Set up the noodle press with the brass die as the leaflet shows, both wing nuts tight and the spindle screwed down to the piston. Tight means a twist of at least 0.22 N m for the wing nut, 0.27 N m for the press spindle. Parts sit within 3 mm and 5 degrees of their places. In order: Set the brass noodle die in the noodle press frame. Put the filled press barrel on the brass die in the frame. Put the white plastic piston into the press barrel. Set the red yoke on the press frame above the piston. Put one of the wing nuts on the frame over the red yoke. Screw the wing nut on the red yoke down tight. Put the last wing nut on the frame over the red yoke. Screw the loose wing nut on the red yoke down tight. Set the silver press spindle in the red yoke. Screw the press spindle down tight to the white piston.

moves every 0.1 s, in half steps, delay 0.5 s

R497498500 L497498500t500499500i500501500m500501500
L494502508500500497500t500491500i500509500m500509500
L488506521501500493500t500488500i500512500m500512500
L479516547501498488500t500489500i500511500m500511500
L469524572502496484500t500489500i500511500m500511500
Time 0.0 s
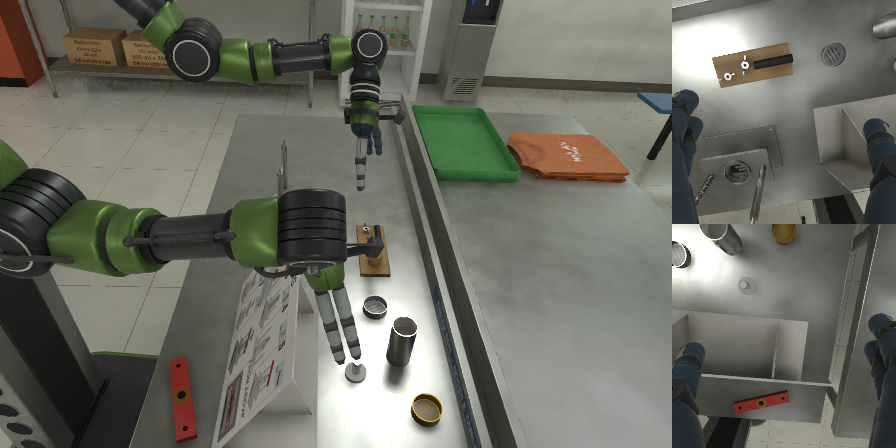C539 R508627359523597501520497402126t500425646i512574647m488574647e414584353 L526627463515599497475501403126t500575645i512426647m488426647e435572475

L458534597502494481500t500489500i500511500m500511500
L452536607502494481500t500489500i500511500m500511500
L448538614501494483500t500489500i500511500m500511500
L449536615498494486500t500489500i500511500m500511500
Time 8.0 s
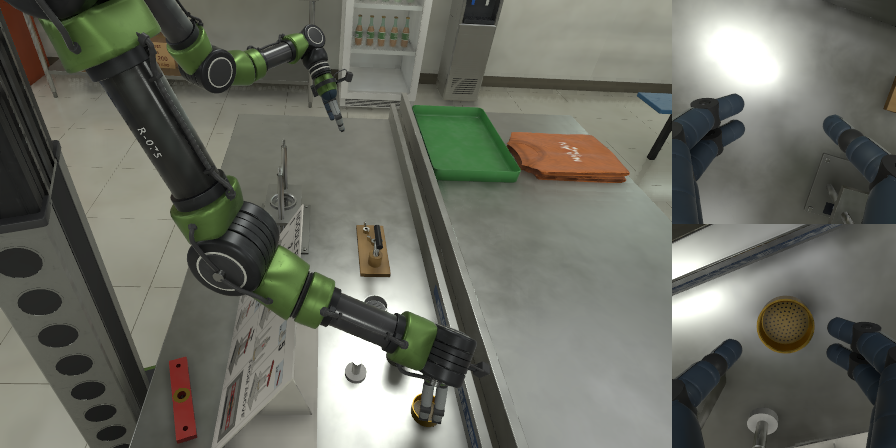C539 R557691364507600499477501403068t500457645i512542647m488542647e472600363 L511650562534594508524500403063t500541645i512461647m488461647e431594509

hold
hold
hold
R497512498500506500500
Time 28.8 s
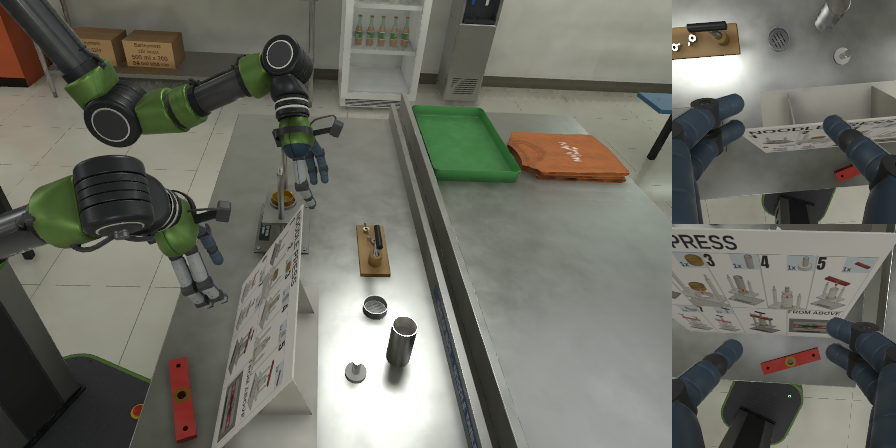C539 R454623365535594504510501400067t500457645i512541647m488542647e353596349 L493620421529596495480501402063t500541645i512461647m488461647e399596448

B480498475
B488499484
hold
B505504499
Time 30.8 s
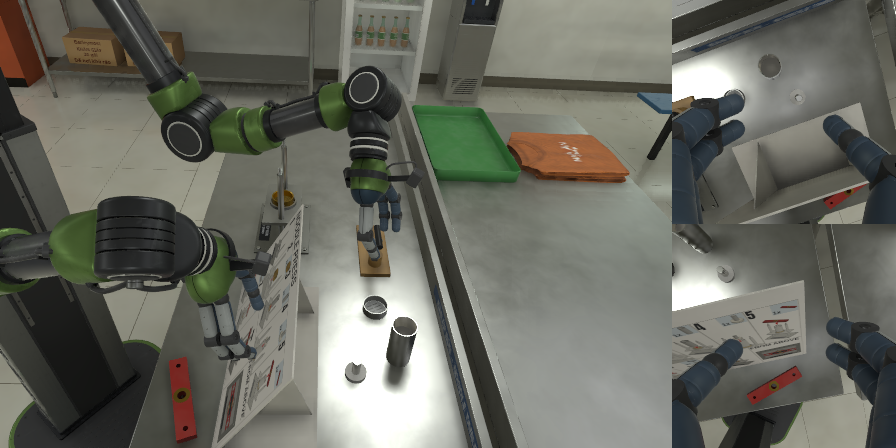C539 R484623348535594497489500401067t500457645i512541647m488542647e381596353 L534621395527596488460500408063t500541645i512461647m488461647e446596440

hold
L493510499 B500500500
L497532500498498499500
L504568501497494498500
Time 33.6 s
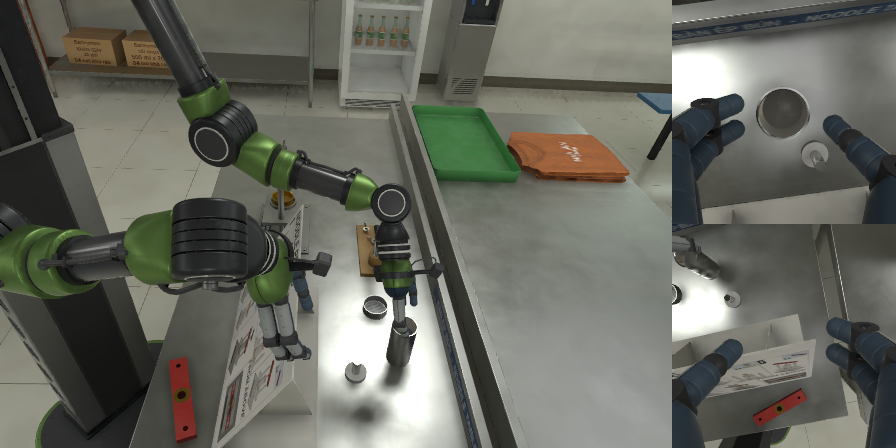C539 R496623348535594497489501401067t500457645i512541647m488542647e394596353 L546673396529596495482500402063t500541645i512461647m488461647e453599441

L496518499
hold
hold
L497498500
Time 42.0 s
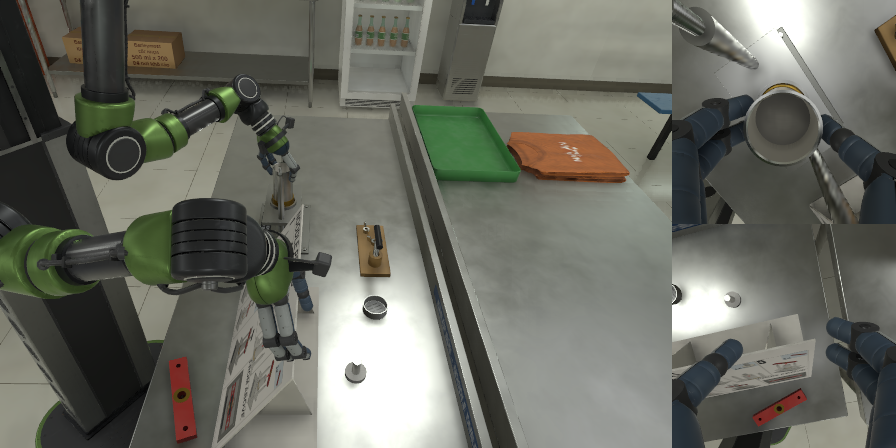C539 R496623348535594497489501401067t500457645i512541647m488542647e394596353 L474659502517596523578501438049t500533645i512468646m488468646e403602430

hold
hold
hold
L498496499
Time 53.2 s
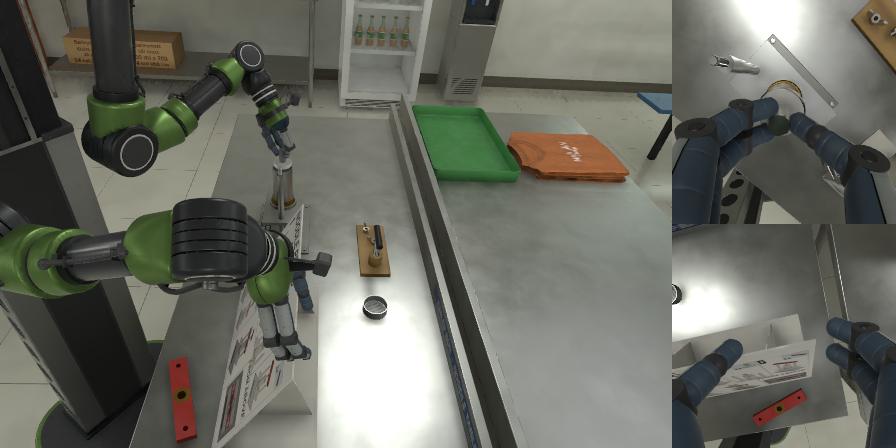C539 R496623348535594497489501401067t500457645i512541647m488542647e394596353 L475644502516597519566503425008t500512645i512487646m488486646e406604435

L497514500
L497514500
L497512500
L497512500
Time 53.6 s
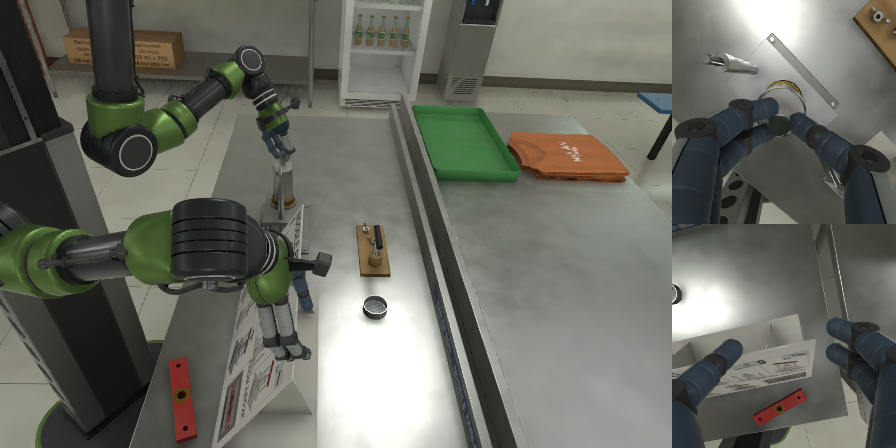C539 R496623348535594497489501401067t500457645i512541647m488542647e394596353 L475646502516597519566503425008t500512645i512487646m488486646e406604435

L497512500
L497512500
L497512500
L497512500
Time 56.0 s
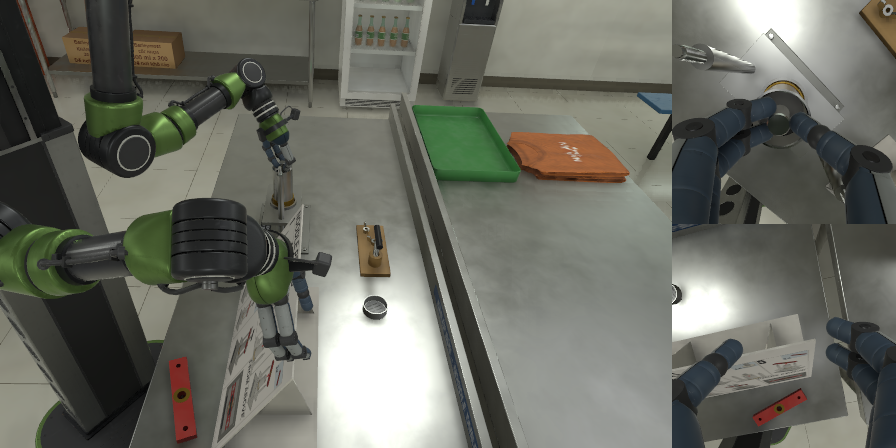C539 R496623348535594497489501401067t500457645i512541647m488542647e394596353 L475652502516597519566503425014t500515645i512484646m488483646e405604434

Lt500509501m500484502
Lt500498501
Lt500494501
Lm500496500
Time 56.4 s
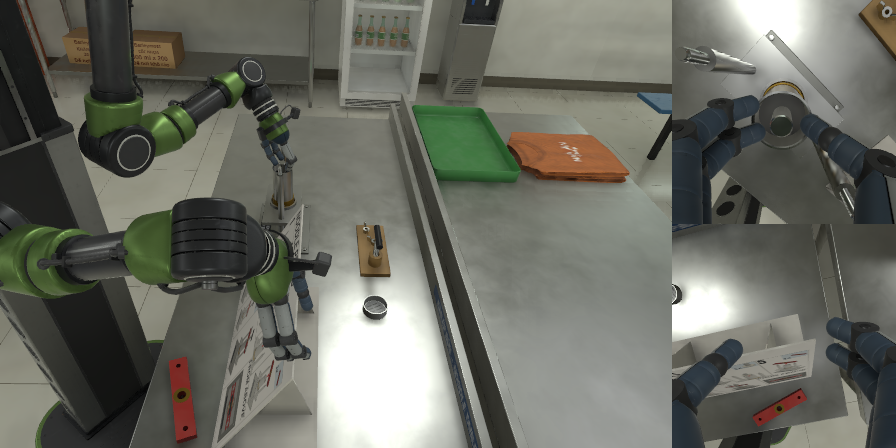C539 R496623348535594497489501401067t500457645i512541647m488542647e394596353 L475652502516597519566503425040t500529644i512470646m488474645e405604434

Lt500497500m500499501
Lm500500501
Lm500502501
Lm500502501
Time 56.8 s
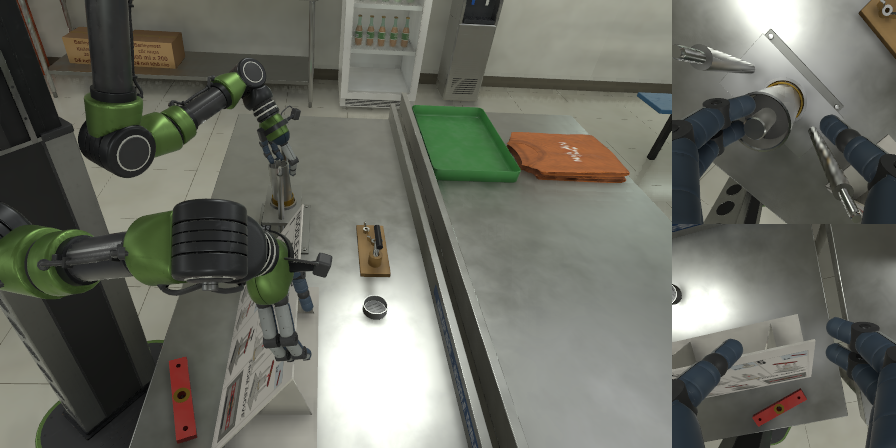C539 R496623348535594497489501401067t500457645i512541647m488542647e394596353 L475652502516597519566504425054t500536645i512469646m488461646e405604434

Lm500502500
Lm500502500
L497492500
L497478500m500501500
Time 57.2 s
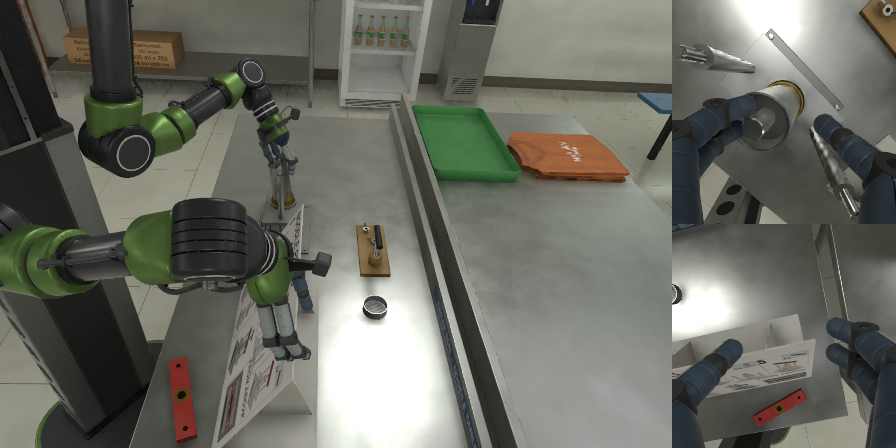C539 R496623348535594497489501401067t500457645i512541647m488542647e394596353 L475652502516597519566504425050t500533646i512469646m488462647e405604434

L500462497498502499500m500501500
L507450491497508500500
L519444472496516499500m500502500
L537438445496524499500
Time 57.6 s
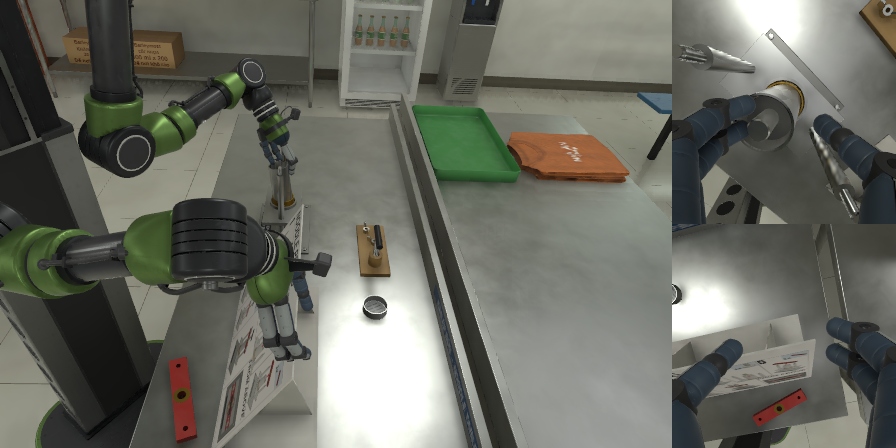C539 R496623348535594497489501401067t500457645i512541647m488542647e394596353 L475652502516597519566504425048t500533645i512469646m488466647e405604434

L552438419493530499500
L561442398494534501500
L560448387494536501500
L556454379494538501500
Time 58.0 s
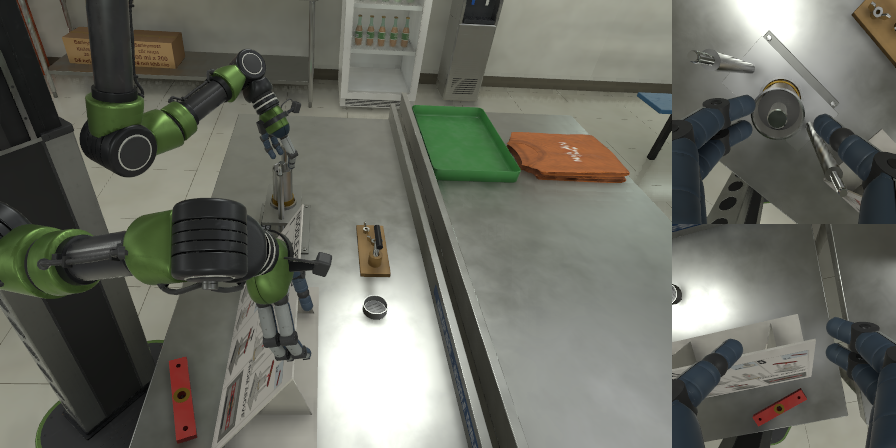C539 R496623348535594497489501401067t500457645i512541647m488542647e394596353 L476645500517597517563503422048t500533645i512469646m488467647e406604436

L549460374494538501500
L543464369494540501500
L535468366496540499500
L528470362496542499500
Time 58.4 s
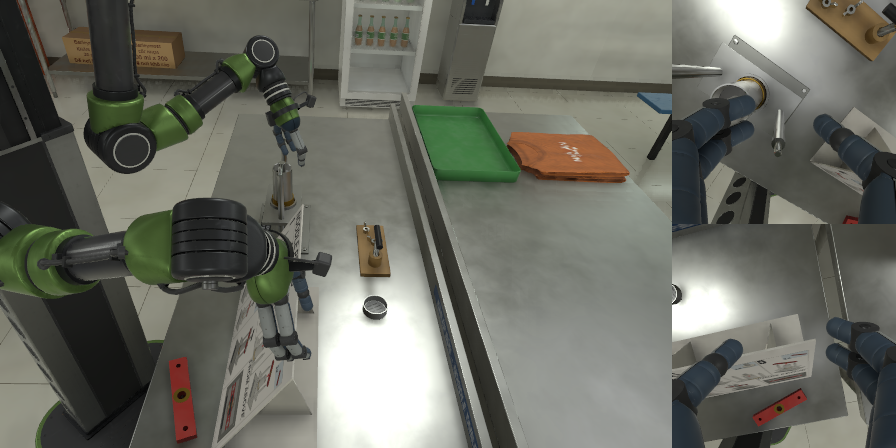C539 R496623348535594497489500401067t500457645i512541647m488542647e394596353 L486635484519598511547501412047t500533645i512469646m488468647e404605441

L519476361497542500500
L509482358497544500500
L496488358498544499500
L483494358497546498500
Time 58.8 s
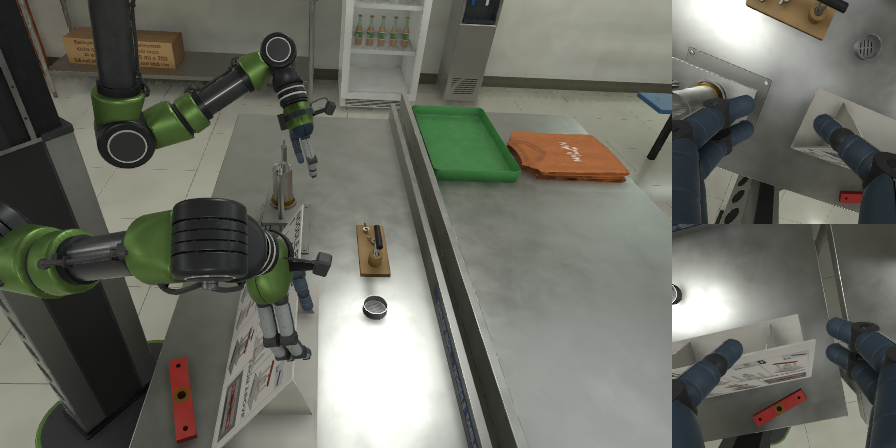C539 R496623348535594497489500401067t500457645i512541647m488542647e394596353 L495629462520598505526500403047t500533645i512469646m488468647e404605447

L469502360498546499500
L455510365497548500500
L443520370497548500500
L432530379497548500500
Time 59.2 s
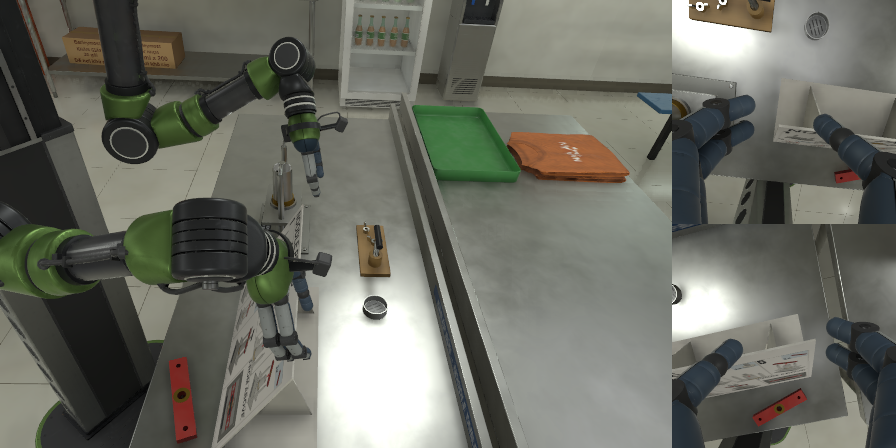C539 R496623348535594497489500401067t500457645i512541647m488542647e394596353 L497625438520598500501500400047t500533645i512469646m488468647e407606452

L421540386498546499500
L413550397498546499500
L407560408497544500500
L403568420497542500500
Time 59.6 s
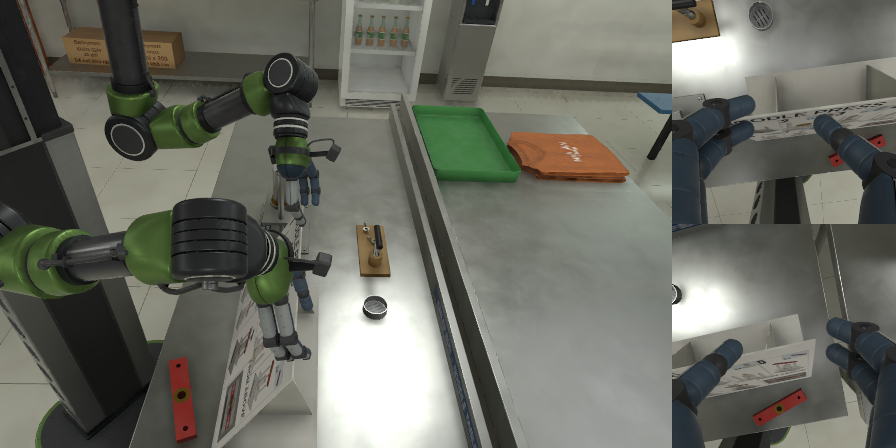C539 R496623348535594497489500401067t500457645i512541647m488542647e394596353 L491627415519598494473500404047t500533645i512469646m488468647e408606455

L401578429499542502500
L402586437499540502500
L406594445500538503500
L408600452500538503500
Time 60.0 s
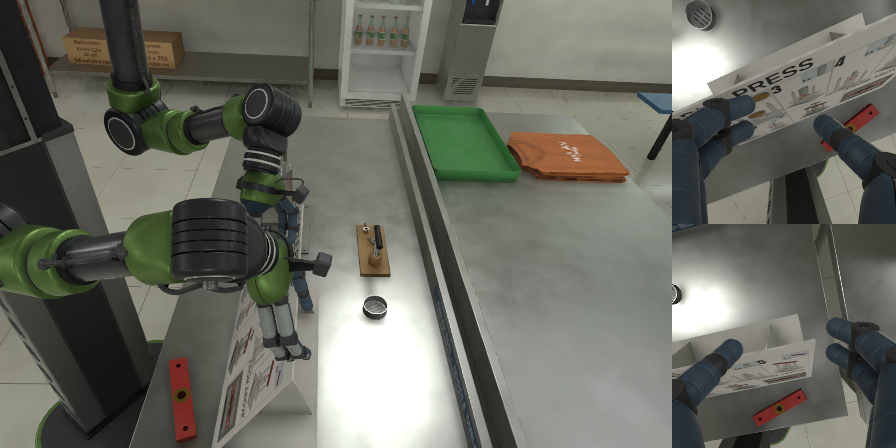C539 R496623348535594497489501401067t500457645i512541647m488542647e394596353 L478635396518598490449500414047t500533645i512469646m488468647e406606460

L413608458502536504500
L418614462504536505500
L425618463508534506500
L433622463512532507500
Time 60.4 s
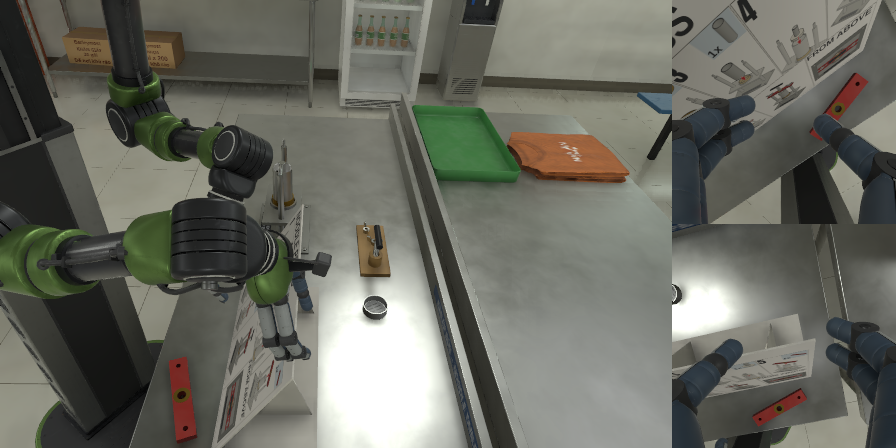C539 R496623348535594497489501401067t500457645i512541647m488542647e394596353 L462648384514598486430500429047t500533645i512469646m488468647e405605465

L441622462518532506500
L449618458524530508500
L460602457527526508500
L473574464524518506500
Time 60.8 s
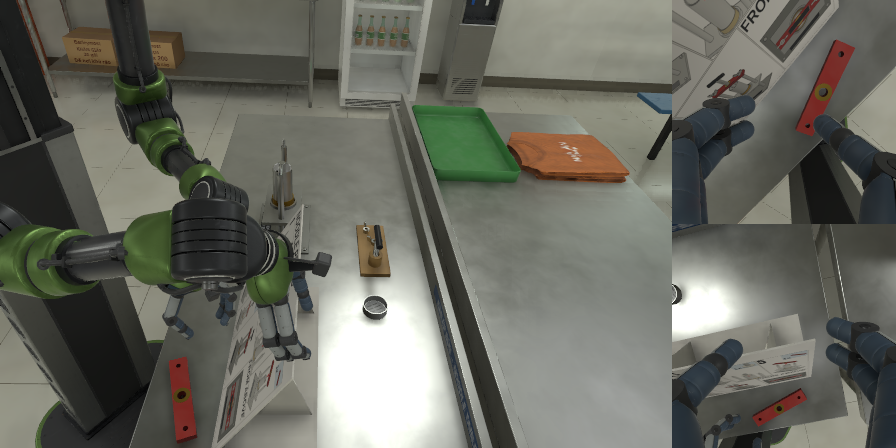C539 R496623348535594497489501401067t500457645i512541647m488542647e394596353 L448667377509599487417500445047t500533645i512469646m488468647e409605466

L483544477516512505500
L490520490
hold
L497500500500500500500
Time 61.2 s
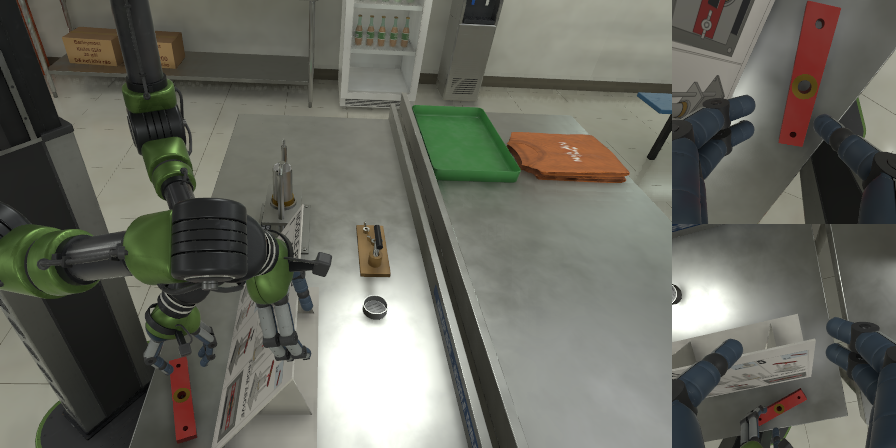C539 R496623348535594497489500401067t500457645i512541647m488542647e394596353 L439688370503600499408502461047t500533645i512469646m488468647e418607453

hold
hold
hold
hold
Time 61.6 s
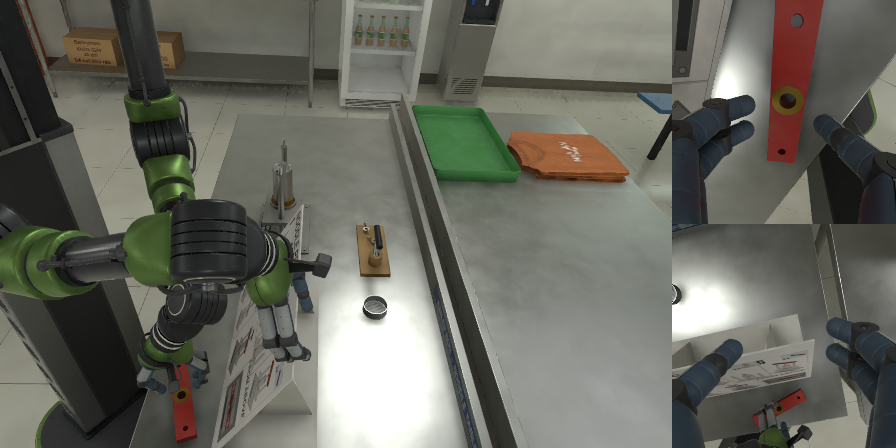C539 R496623348535594497489501401067t500457645i512541647m488542647e394596353 L437694367501600506406503466047t500533645i512469646m488468647e421606444

L500500500
hold
hold
L499500502
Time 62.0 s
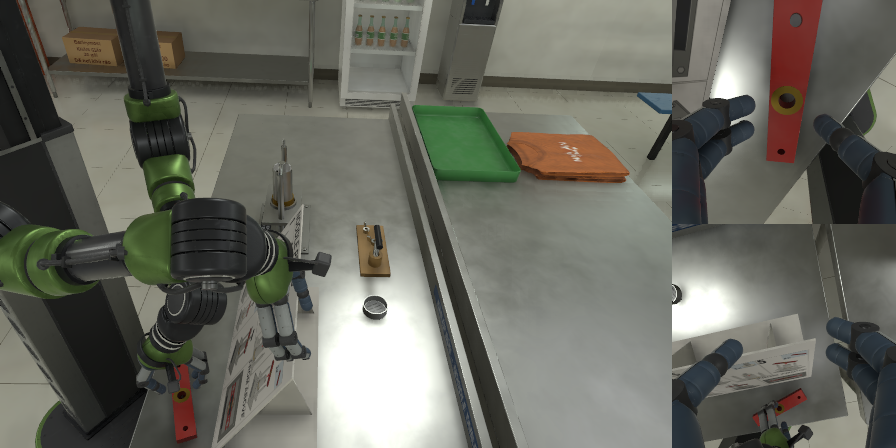C539 R496623348535594497489501401067t500457645i512541647m488542647e394596353 L437694367501600506406503466047t500533645i512469646m488468647e421606444

hold
hold
L497510500
L496522499
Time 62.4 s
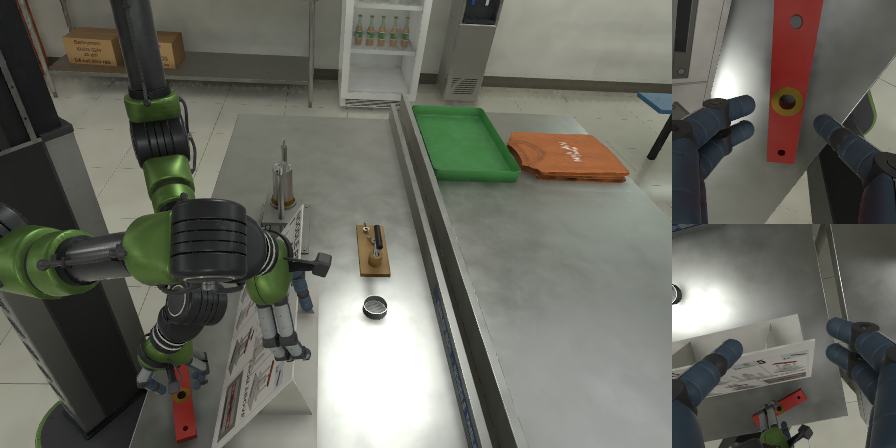C539 R496623348535594497489501401067t500457645i512541647m488542647e394596353 L437694367501600506406503466047t500533645i512469646m488468647e422606444

L496536499
L496542499
L497542500
L498534499
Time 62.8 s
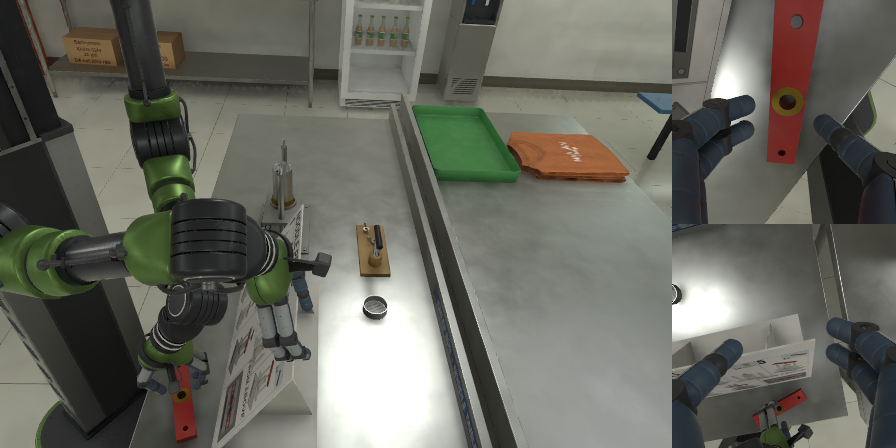C539 R496623348535594497489501401067t500457645i512541647m488542647e394596353 L437694367501600506406503466047t500533645i512469646m488468647e422606444

L497522500
hold
hold
L499502502
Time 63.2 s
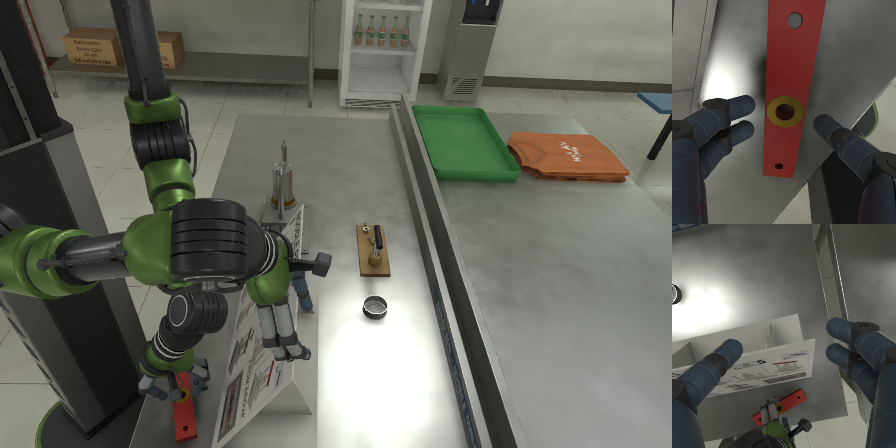C539 R496623348535594497489501401067t500457645i512541647m488542647e394596353 L436701367501600506406503466047t500533645i512469646m488468647e423606441

hold
hold
Lt500496500i500504500m500505500
hold
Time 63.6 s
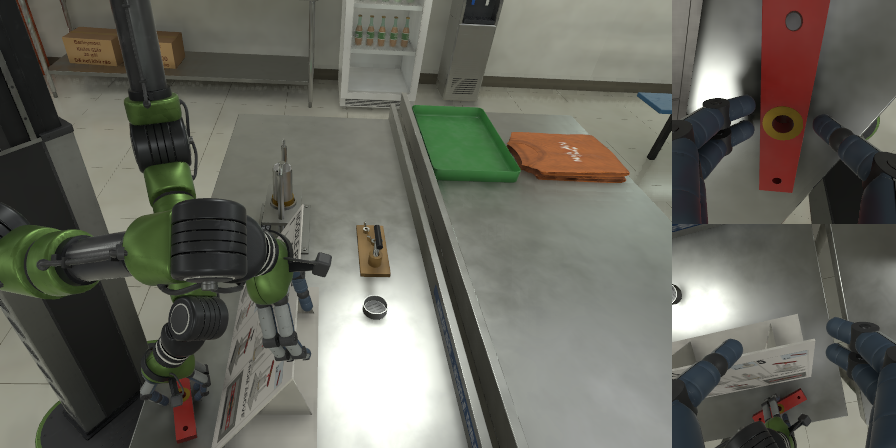C539 R496623348535594497489501401067t500457645i512541647m488542647e394596353 L436704367501600506406503466046t500532645i512469646m488468647e423605439

Lt500495500i500504500m500505500
L499502502501500498500t500495500i500504500m500505500
Li500504500m500505500
Lt500495500i500504500m500501499
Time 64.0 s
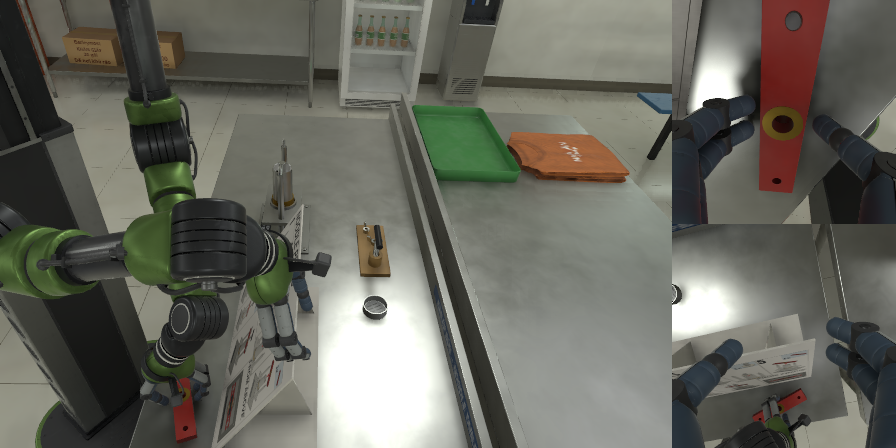C539 R496623348535594497489501401067t500457645i512541647m488542647e394596353 L436704367501600506406503466045t500532645i512470646m488469647e423605439

Li500504500
Lt500499500i500499500m500499500
L500502503t500495499i500504499m500506499
Lt500488496i500509497m500511497
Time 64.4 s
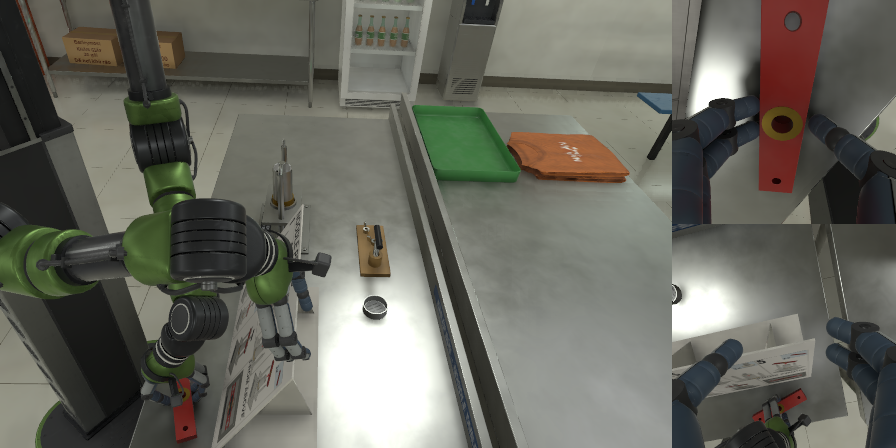C539 R496623348535594497489501401067t500457645i512541647m488542647e394596353 L436704367501600506406503466036t500528645i512474646m488475647e423605439

Lt500483494i500514496m500515496
Lm500513496
L499492502
L499478502497498498500
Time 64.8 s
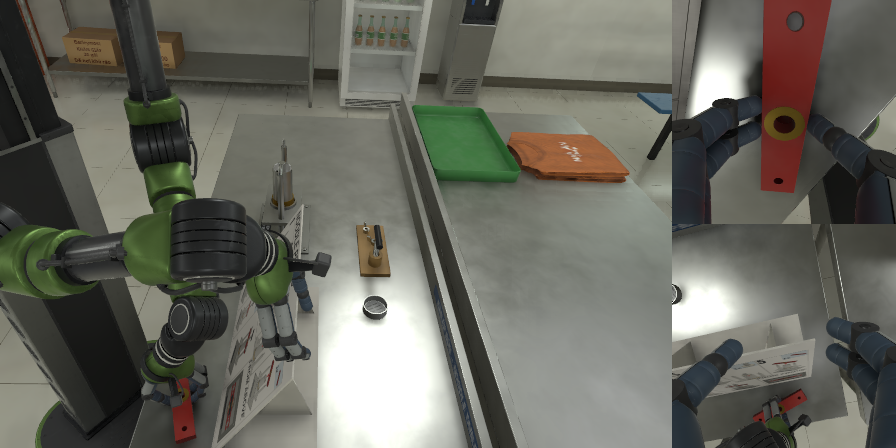C539 R496623348535594497489501401067t500457645i512541647m488542647e394596353 L436704367501600506406503466034t500526645i512475646m488475646e423605439

L502456501490492497500
L505430504481482495500
L510404510476474494500
L517382513472466494500
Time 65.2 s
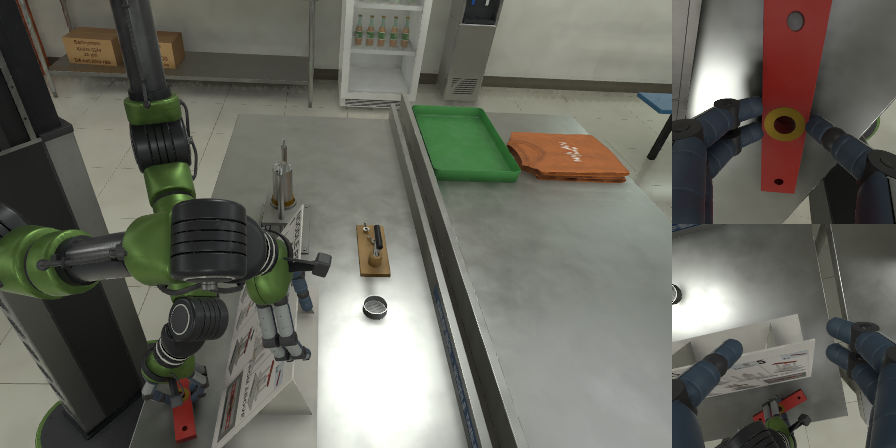C539 R496623348535594497489501401067t500457645i512541647m488542647e394596353 L436704367501600506406503466031t500525644i512477646m488477646e423606439

L529370518474464495500
L541368522475462496500
L550372526481462498500
L557376531486462499500
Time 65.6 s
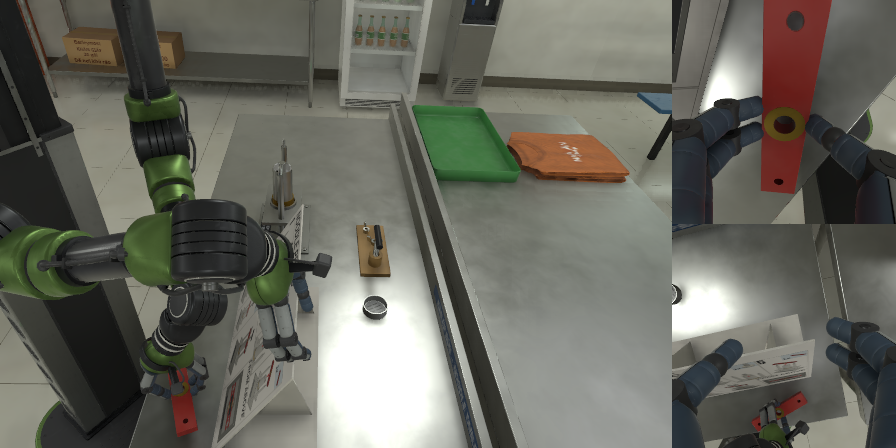C539 R496623348535594497489501401067t500457645i512541647m488542647e394596353 L437694367503600498409502458031t500525644i512477646m488477646e419607450

L564380535488462499500
L569384541492462501500
L575390547494462501500
L581394552497462500500
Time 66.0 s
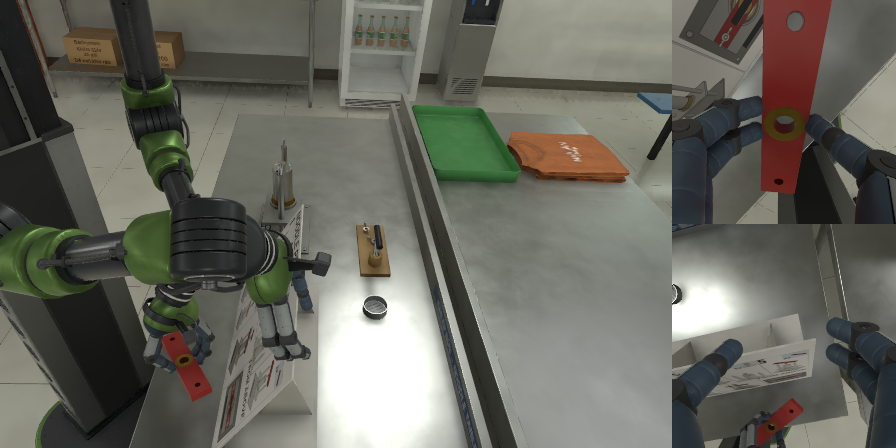C539 R496623348535594497489501401067t500457645i512541647m488542647e394596353 L444672370508598484421496439031t500525644i512477646m488477646e411606464

L583402559499462502500
L585406563502460501500
L587414570503460502500
L588418576504458501500
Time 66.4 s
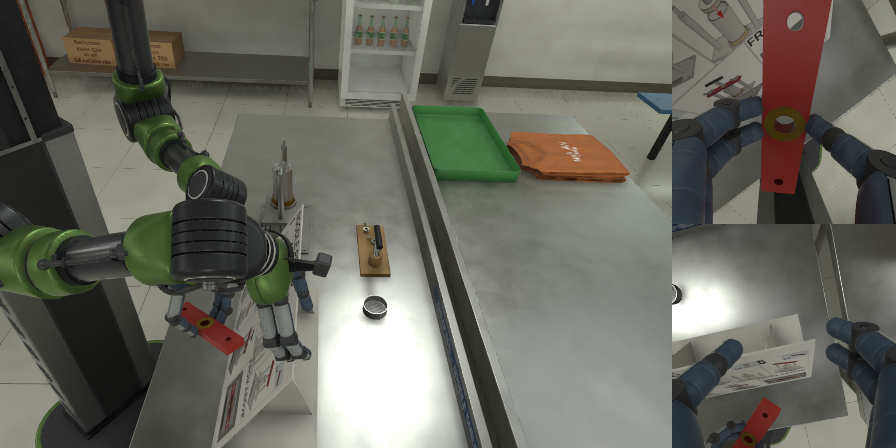C539 R496623348535594497489501401067t500457645i512541647m488542647e394596353 L456652377511597480437491423031t500525644i512477646m488477646e406604468

L588426583504456501500
L587432590504454501500
L585440596504454501500
L580448602503452500500
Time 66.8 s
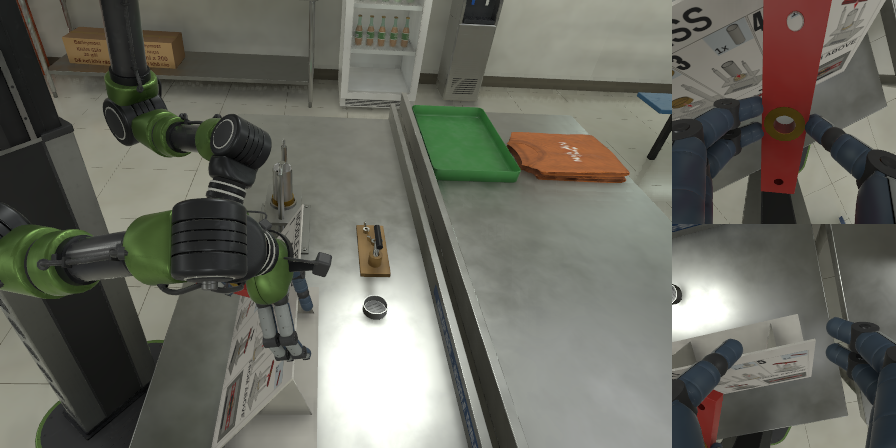C539 R496623348535594497489501401067t500457645i512541647m488542647e394596353 L470635387514597482456490411031t500525644i512477646m488477646e404605463

L572456606503452500500
L564464610503450500500
L554472613501450498500
L544480613500450497500
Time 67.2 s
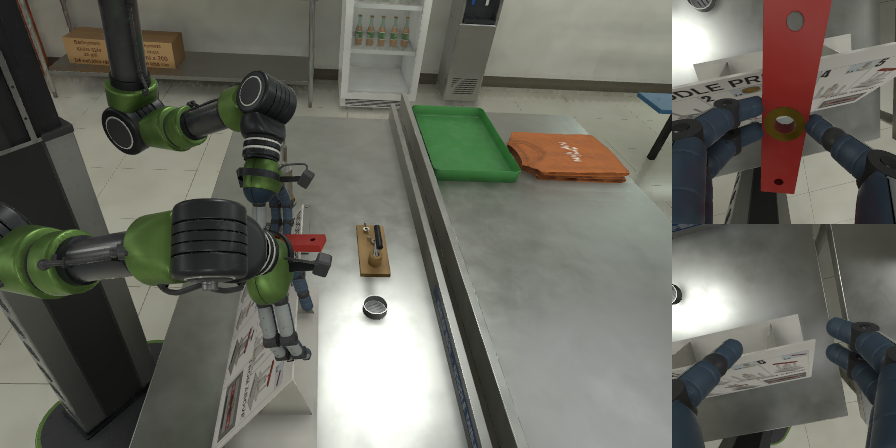C539 R496623348535594497489501401067t500457645i512541647m488542647e394596353 L486624402516598488481491402031t500525644i512477646m488477646e407606457

L534488612498450499500
L524494612498450499500
L514500612497450500500
L506504610497450500500
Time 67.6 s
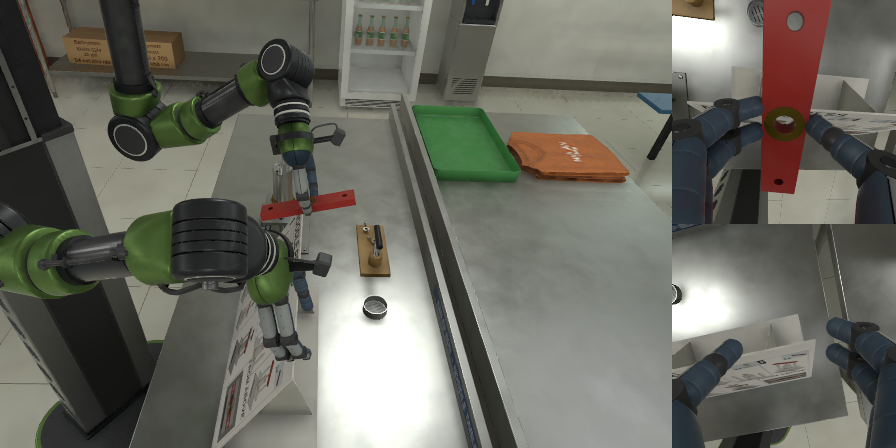C539 R496623348535594497489501401067t500457645i512541647m488542647e394596353 L497617421519598493510491401031t500525644i512477646m488477646e410606454

L497508609496450499500
L490512608496452499500
L479516605496452499500
L471520604496450502500
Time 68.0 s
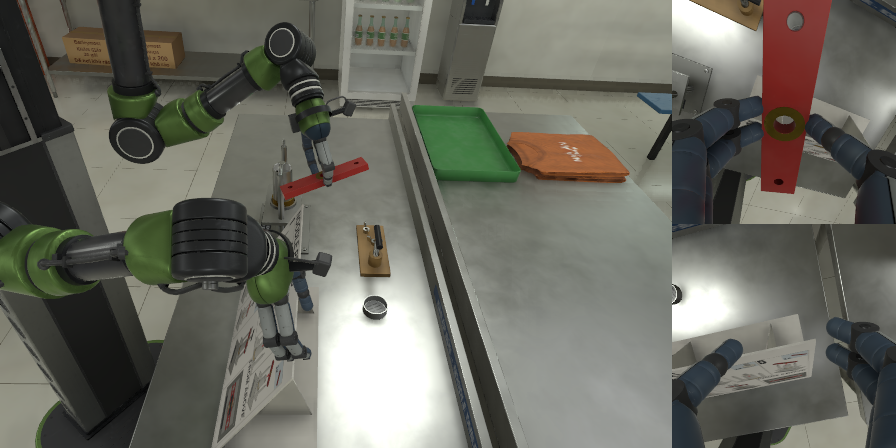C539 R496623348535594497489501401067t500457645i512541647m488542647e394596353 L502616440521598497538489408031t500525644i512477646m488477646e409606452

L465522602495450504500
L457524598495450504500
L452526595495452504500
L445528591494452505500
